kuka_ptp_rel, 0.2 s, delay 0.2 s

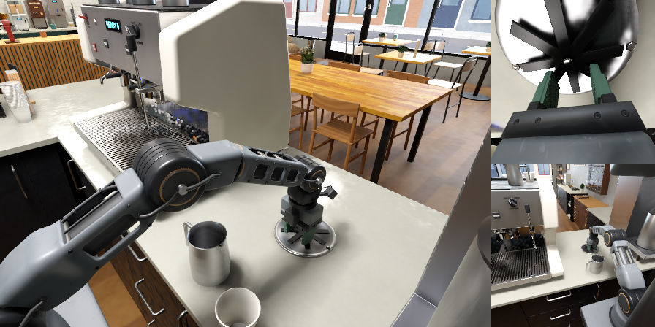R joints 8 55 60 0 65 -7, 651 -81 27, 0 0 -100, -1 -100 0, 50. Torso joints 532. Camera 161 -419 578, 57 65 -50, 75 -66 0

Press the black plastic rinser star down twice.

PTP_REL {A1 -0.01, A2 0.59, A3 -0.32, A4 0.00, A5 -0.22, A6 0.00}
